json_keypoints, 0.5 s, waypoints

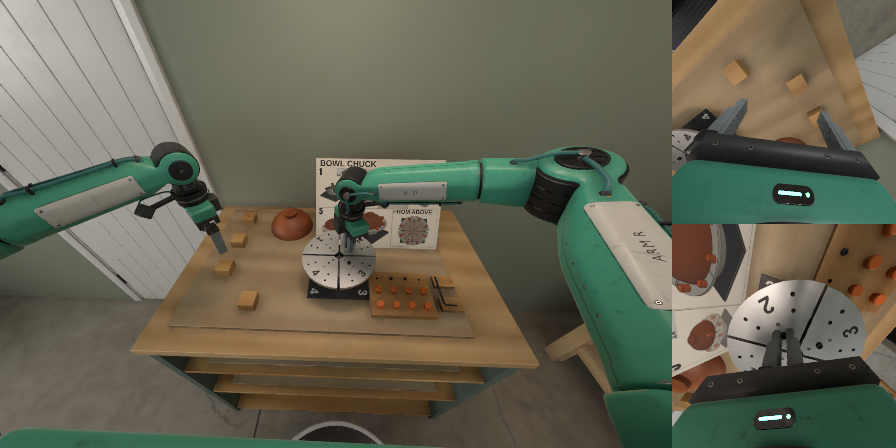R 596 -19 113, 0 1 -100, -88 -47 -1, 8. L 546 342 186, -1 0 -100, 70 71 0, 104. Base. Camera 141 4 604, 75 3 -67, 3 -100 0
{"right": {"points": [595.3, -19.7, 233.1, 608.2, -12.2, 113.2, 583.3, -25.6, 113.0]}, "left": {"points": [546.7, 341.7, 306.2, 589.4, 386.3, 186.0, 502.4, 297.5, 186.5]}, "base": [0.0, 0.0, 0.000]}

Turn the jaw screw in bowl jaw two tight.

{"right": {"points": [594.4, -18.6, 233.8, 616.8, -18.0, 113.9, 573.5, -18.0, 113.7]}, "left": {"points": [546.5, 341.8, 306.2, 589.3, 386.5, 186.0, 502.2, 297.8, 186.4]}, "base": [-0.1, 0.2, 0.000]}
